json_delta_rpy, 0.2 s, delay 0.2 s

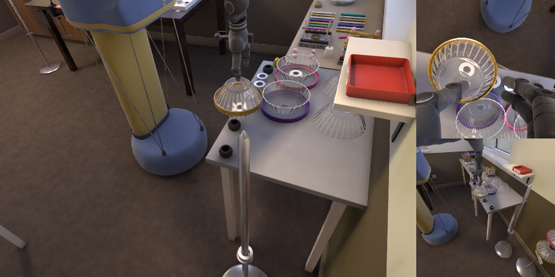R 662 -134 922, -3 13 -99, -25 96 13, 62, tips 0 -44 177, 15 41 178, -15 41 178. Base. Camera 1082 -972 1500, -42 56 -71, 85 51 -10

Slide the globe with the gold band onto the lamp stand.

{"arm": {"position": {"x": -9.7, "y": -6.7, "z": 12.1}, "rotation": {"roll": 3.3, "pitch": 0.8, "yaw": -3.8}, "grip": 0.88, "thumb": {"thumb_x": 0.0, "thumb_y": -13.1, "thumb_z": 0.3}, "index": {"index_x": 0.0, "index_y": 14.3, "index_z": 0.4}, "middle": {"middle_x": 0.0, "middle_y": 17.3, "middle_z": 0.4}}}
